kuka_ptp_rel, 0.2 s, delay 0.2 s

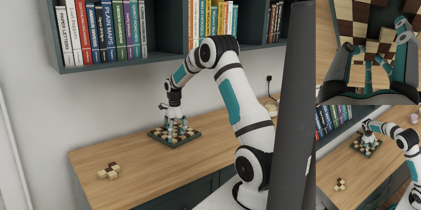R joints 21 32 90 -4 56 119, 605 -227 46, 0 -6 -100, -74 -67 4, 34, tips 0 -24 146, 90 -29 144, 15 21 147, -15 20 147, -90 -29 144. Torso joints 616. Base. Camera -170 560 564, 72 -62 -32, -66 -75 -4

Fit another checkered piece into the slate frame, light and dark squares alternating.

GRIP(37.2)
SET_thumb({thumb_x 0.0, thumb_y -1.2, thumb_z -0.1})
SET_middle({middle_x 1.1, middle_y 0.7, middle_z -0.7})
SET_little({little_x -0.9, little_y -0.5, little_z -0.5})
